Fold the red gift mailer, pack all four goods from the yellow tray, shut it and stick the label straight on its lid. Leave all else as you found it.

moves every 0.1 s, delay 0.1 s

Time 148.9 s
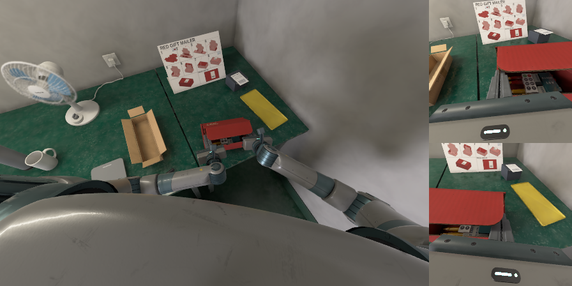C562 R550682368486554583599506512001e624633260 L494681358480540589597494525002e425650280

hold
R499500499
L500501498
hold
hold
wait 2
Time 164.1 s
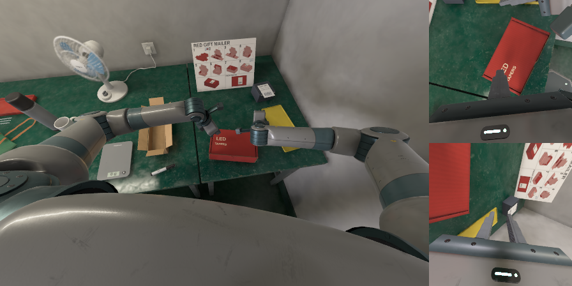C562 R565669384522556580497419558036e625602301 L512673359534592519545502411000e407611327

R546514553515500495500e494508499 L532500517497531506500
R544515552514500495500e489510501 L522500512498523505500
R541516552512500496500e483512505
R535517551509500497500e477512509 L504499502
R528518550506500498500e470512513
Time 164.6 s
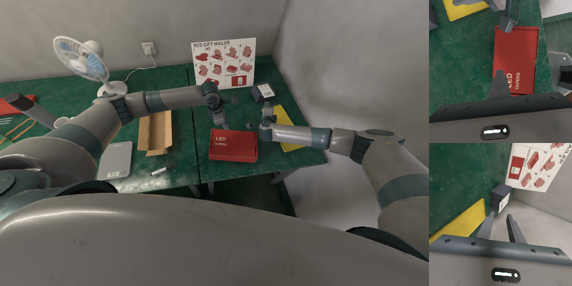C563 R583675405525538589492409541036e623605300 L523674365531595503509500400000e421604337

R521520549e463512517
R516520547e459511518
R510515534e466509515 L500499499
Re478507509
R502503506
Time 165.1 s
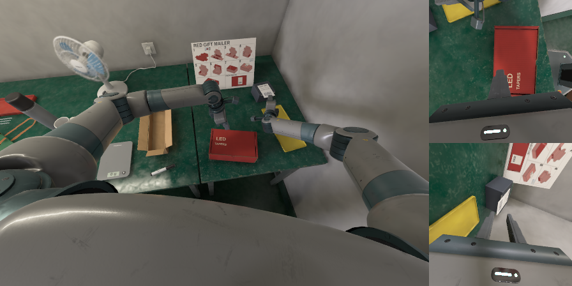C563 R592683424526532591489407536036e611609305 L523674365531595503508500400000e422604338

hold
hold
hold
hold
hold
L499499498
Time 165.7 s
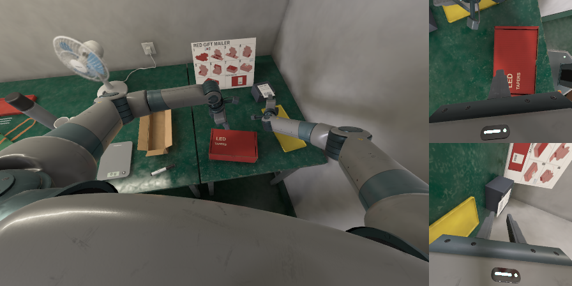C563 R593684426526533591490407536036e609609306 L523674365531595503508500400000e422604338

R499498499
hold
hold
R499499499
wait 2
R502502507
R505505516
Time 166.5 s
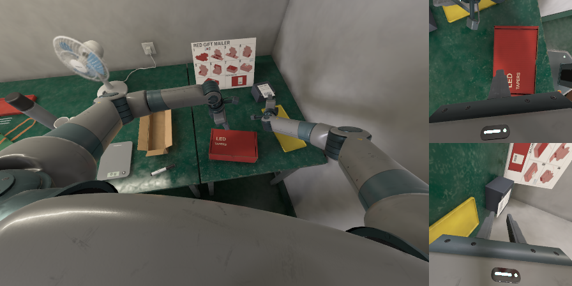C563 R592684426526533591490407537036e609609306 L523674365531595503508500400000e422604338

R506508524
R507509527501500500500
R507509527
R507508525
R506505516
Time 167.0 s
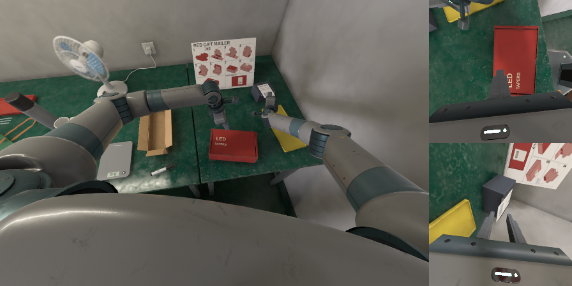C563 R595687436526532591490407535036e598612310 L523674365531595503508500400000e422604337

R503501508499500500464
R501492502
R500481502
R500472502499500500500
R500467502498500499500e530477507
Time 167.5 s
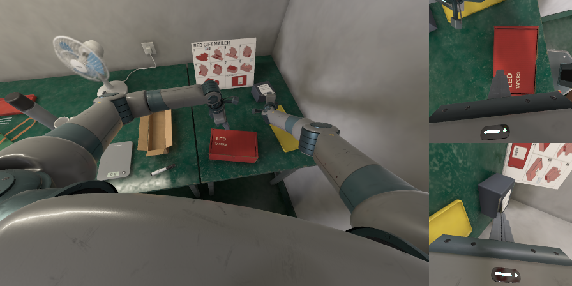C563 R596686440526533591490407536000e590612312 L523674365531595503508500400000e422604338

R500462501496500499500e532470508
R499461499494500498500
R499471498
hold
hold
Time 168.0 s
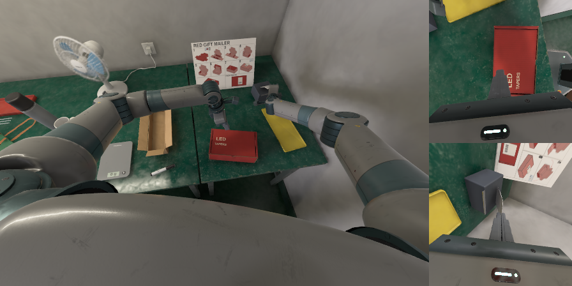C563 R596674441526537589488410541000e603602314 L523674365531595503508500400000e421604338

hold
R500498499
hold
hold
hold
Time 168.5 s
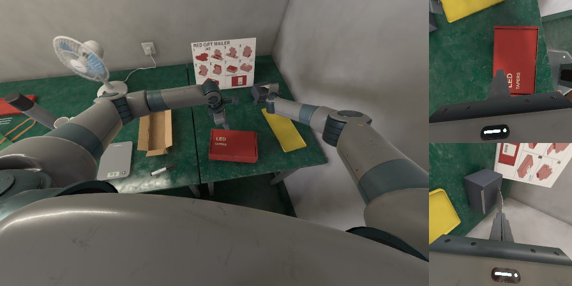C563 R596673441526538589488410542000e605600314 L523674365531595503508500400000e422604337

hold
R500497499
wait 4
Re497504499
Re497511495
Re496517491
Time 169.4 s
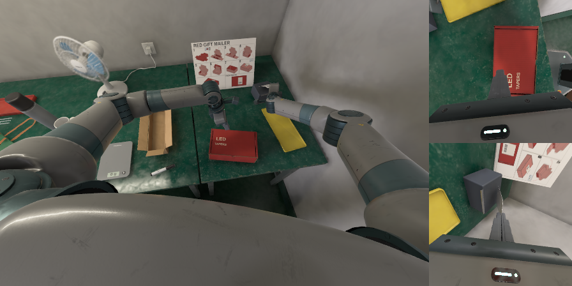C563 R596672441526538589488410542000e605600314 L523674365531595503508500400000e422604337

Re495521489
Re493522488
Re492523487
Re490523488
Re488523488
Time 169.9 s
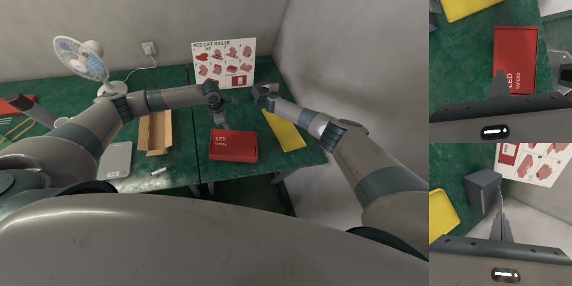C563 R596672441526538589488410542000e605607310 L523674365531595503508500400000e421604338

Re487522489
Re485521489
Re484520490
Re483520490
Re481519491
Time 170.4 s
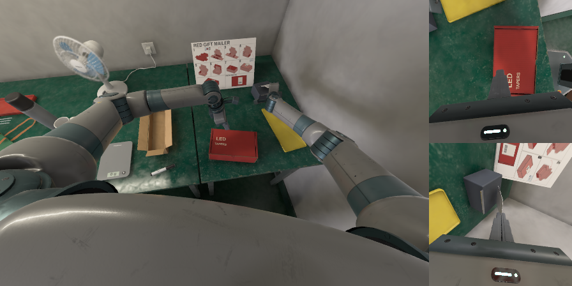C563 R596672441526538589488410542000e601616305 L523674365531595503508500400000e422604338

Re480518492
Re478517493
Re477516494
Re476514494
R501498498e475513495
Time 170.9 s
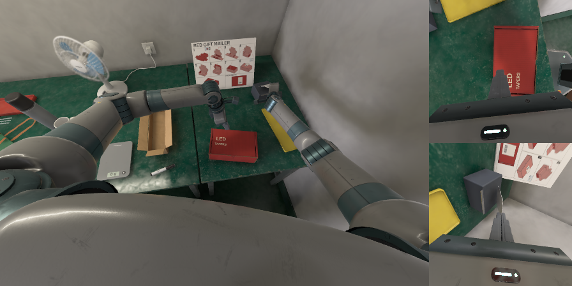C563 R596672441526538589488410542000e595623301 L523674365531595503508500400000e422604338

Re475512496
Re474511497
Re475509498
hold
hold
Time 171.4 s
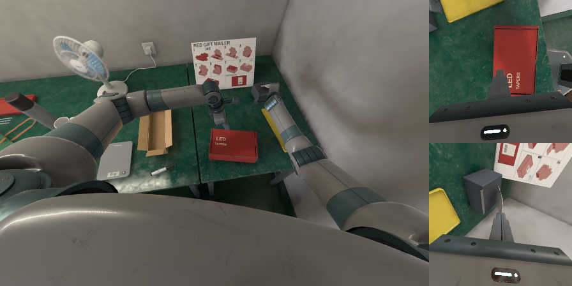C563 R596672441526538589488410542000e587629298 L523674365531595503508500400000e422604338

hold
hold
hold
hold
R497491481500508500500
R494484463500516500500
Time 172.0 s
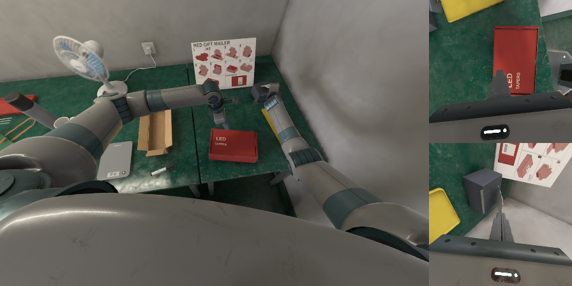C563 R596672441526538589488410542000e584629297 L523674365531595503508500400000e422604338

R492478448500522500500
R493475441500525499500
R492476437500524499500e460526468
R489480435500521500500e462524465
R486486432500515500500
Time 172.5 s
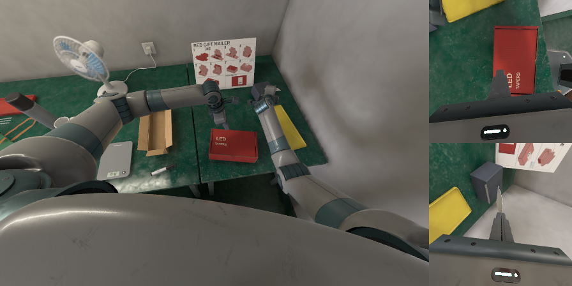C562 R593665424547538580498410544000e575640286 L523674365531595503508500400000e422604338

R484490430
R481494427
R480496426
R479497426
R478497427
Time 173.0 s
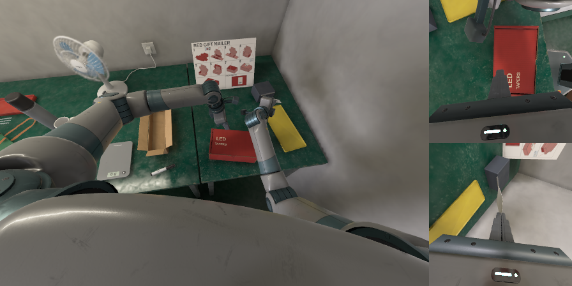C562 R586662398556539573504410544000e566650266 L523674365531595503508500400000e422604338

R478498427
R477498428
R471499433
R464501441
R453504452499501500500
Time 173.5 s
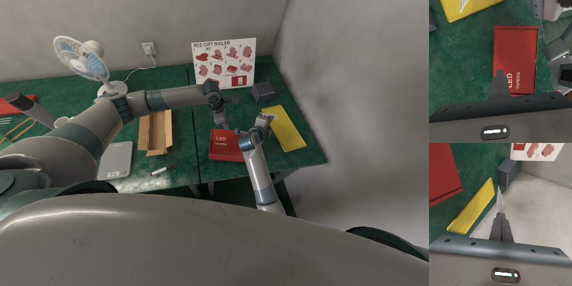C562 R577661370556539573504410544000e562656241 L523674365531595503508500400000e422604338

R443507462497501500500
R435508470497501500500e459495485
R432509474496501500500e473496497
R431509476496500500500e486498508
R435509477e492499514
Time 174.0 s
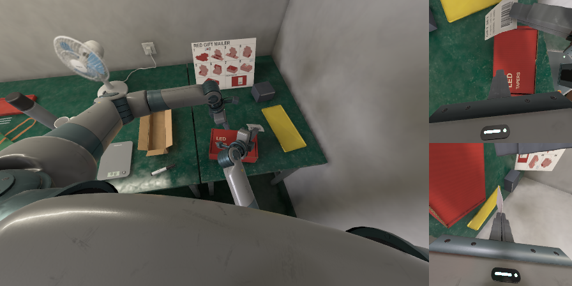C562 R555664355557541571505412547000e548655230 L524674366531595503508500400000e422604338

R453506483e495499513
R473503490
R490501495499500500500
hold
hold
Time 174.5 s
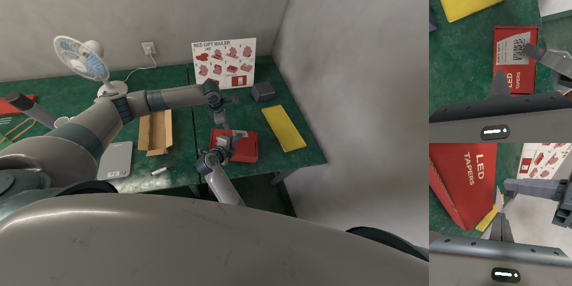C562 R538666349557543570504413549000e546655233 L524674366531595503508500400000e422604338

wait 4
R501500499
hold
hold
R501506498 L509502497
R501512496 L519505496501500500500
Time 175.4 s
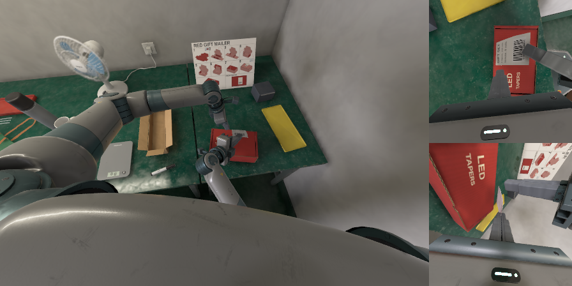C562 R538667349557543570504413550000e546655233 L523674366531595503508500400000e422604338

R501517494 L527507494
R501519492 L530508494502500500500
R500520489 L531508495
R500520487 L530509495
R499521487 L528510496
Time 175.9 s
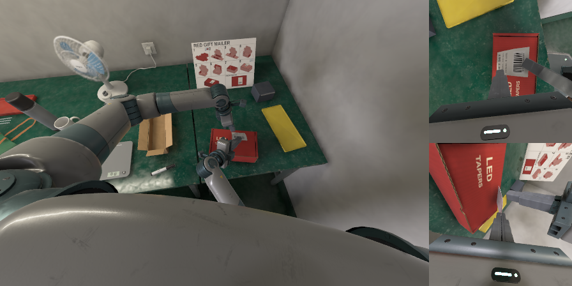C562 R538673348557543570504413550000e547655231 L532677364531595504508501400000e430607338

R500520488 L525513496
R500520490 L523514497
R500518491 L519516497
R500512494 L513516498e514505498
R500507496 L508516498
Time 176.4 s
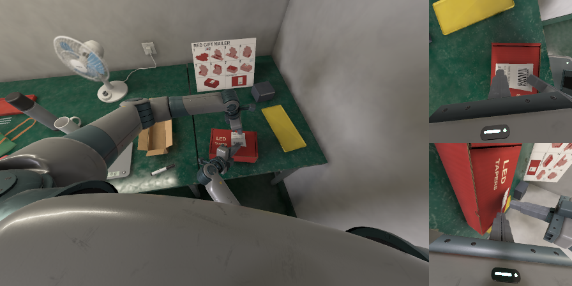C562 R537681343557543570504413550000e549655227 L542682363531595504508502400000e440610338

L503515499
L501514499
L500510499
hold
hold
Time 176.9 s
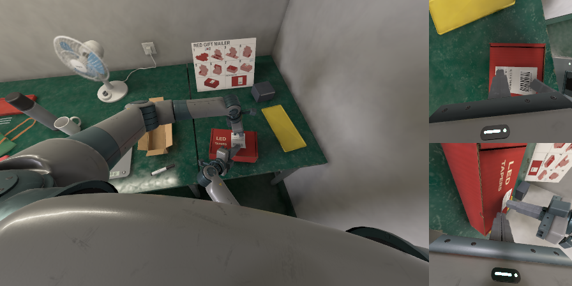C562 R537683343557543570504413550000e549655227 L544688363531595504508502400000e442612337

hold
R500498499
R500496496500500500518
R499491487
R499487476
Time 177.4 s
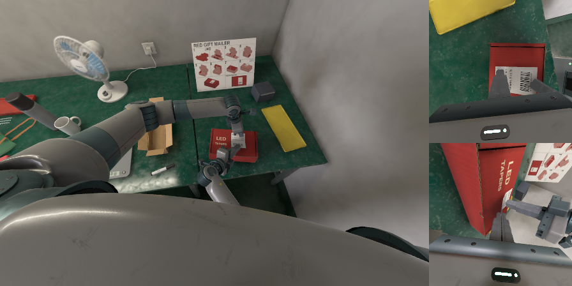C562 R537682343557543570504413550005e549655227 L544688363531595504508502400000e442612337

R507483471498500500500e508499478
R518482473496500500532e514500479
R534480480494500501500e521501485
R546480486492500501500e525502489
R554478490490501501500e528502494
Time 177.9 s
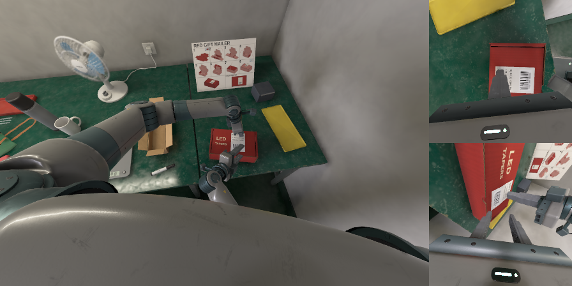C562 R541677334556546569505415553050e553655219 L544688363531595504508502400000e443612337

R557477491490501500500 L501503498
R558477491489501500500 L501503494
R555478492490500500500 L501504488500500500522
R541484494 L502504483
R524490496496500500500 L502504479499500500540
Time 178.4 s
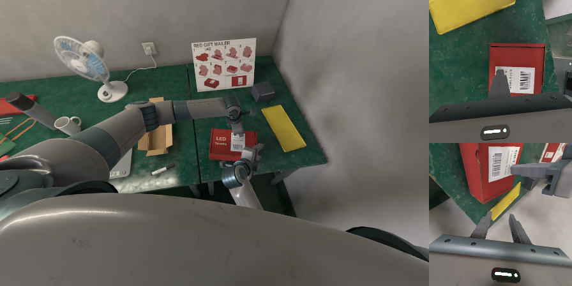C562 R563669330556556561506424564050e564656218 L544688363531595505508502400002e442612337

L502504479499500500523
L502504478499500500525
L502504478
L502504478499501500524
L502504482500501500500
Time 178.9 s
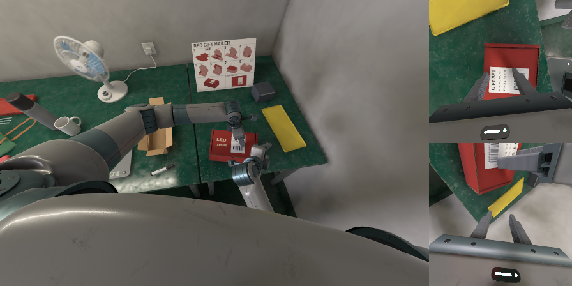C562 R569666329556558559506426567050e567656218 L544688356531595505508503400067e441614335

L501503490501500499500
L501503493502500499500
hold
L500503496502500500500
hold
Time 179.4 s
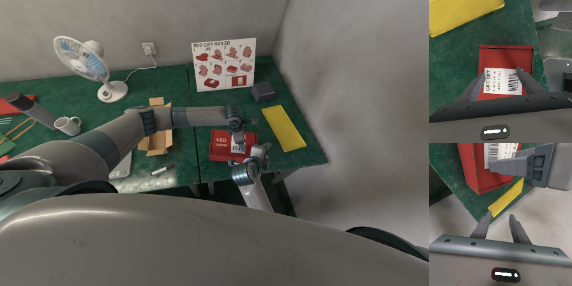C562 R569666330556558559506426567050e567656218 L545688352531595506508504400090e440615334

hold
hold
L492487497499500500500
L483472497498500500500
L471461497498500500500
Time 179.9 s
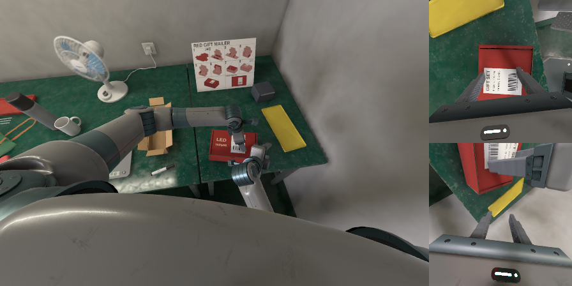C562 R569666330556558559506426567050e566656218 L544688352531595507508504400091e440615334

L461460495498500500500
R499499499 L450467492
L444474490
L440478489e441482494
L439480488
